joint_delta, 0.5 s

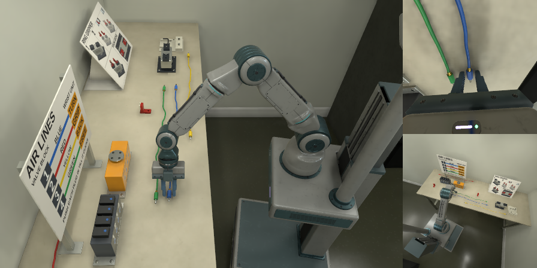R joints -6 37 15 102 16 40 -94, 540 227 16, -6 33 -94, -98 -18 0, 24. Torso joints 480. Base. Camera 361 852 976, 8 -70 -71, -99 -15 4

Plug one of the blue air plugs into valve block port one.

R502501501501500498498476
